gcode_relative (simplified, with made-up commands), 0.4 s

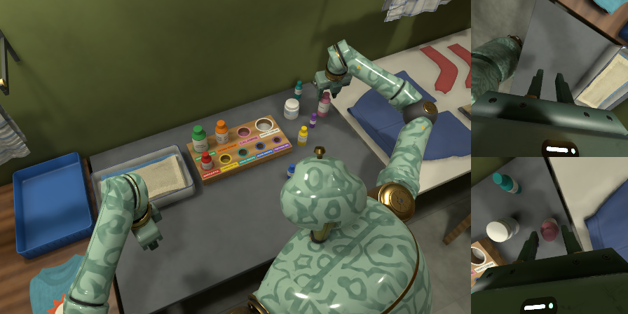R 590 -487 93, 17 -11 -98, -48 -87 2, 46. L 480 285 191, 1 0 -100, 100 -6 1, 25. Base. Camera 63 326 967, 48 -36 -80, -64 -77 -4

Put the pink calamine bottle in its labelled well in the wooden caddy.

T1 G91 G1 X-0.1 Y0.5 Z0.2 A0.0 B0.0 C0.0 S41.1
